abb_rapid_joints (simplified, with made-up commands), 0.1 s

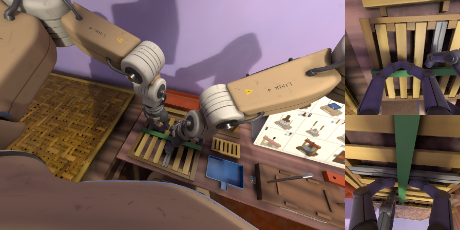R joints 107 -12 -119 106 -36 -11 28, 292 90 22, 11 41 -90, -99 7 -9, 28, tips 0 -23 130, 0 22 131. L joints 109 15 -113 118 -66 5 -82, 319 145 39, 1 0 -100, -6 -100 0, 0, tips 0 5 144, 0 -5 145. Torso joints 420. Base. Head 16 55. Camera 98 20 497, 55 16 -82, 27 -96 0
T_ROB_R: MoveAbsJ [107.5,-11.8,-118.9,105.8,-36.2,-10.6,27.5], v10, fine, tool0;
T_ROB_R: g_MoveTo 27.9;
T_ROB_R: Set_thumb [0.0,-22.8,130.2];
T_ROB_R: Set_index [0.0,21.7,130.9];
T_ROB_L: MoveAbsJ [109.1,14.9,-113.3,118.5,-66.2,4.8,-81.9], v10, fine, tool0;
T_ROB_L: g_MoveTo 0.0;
T_ROB_L: Set_thumb [0.0,4.7,144.0];
T_ROB_L: Set_index [0.0,-4.7,144.9];
Set_torso [419.5];
Set_base [0.0,0.0,0.0];
Set_head [15.9,55.1];

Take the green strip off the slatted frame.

T_ROB_R: MoveAbsJ [107.5,-11.8,-118.8,105.8,-36.2,-10.6,27.6], v10, fine, tool0;
T_ROB_R: g_MoveTo 19.1;
T_ROB_R: Set_thumb [0.0,-18.9,130.2];
T_ROB_R: Set_index [0.0,16.7,130.9];
T_ROB_L: MoveAbsJ [108.5,14.8,-113.8,118.2,-66.0,4.2,-82.1], v30, fine, tool0;
T_ROB_L: Set_thumb [0.0,-24.0,124.8];
T_ROB_L: Set_index [0.0,36.9,111.6];
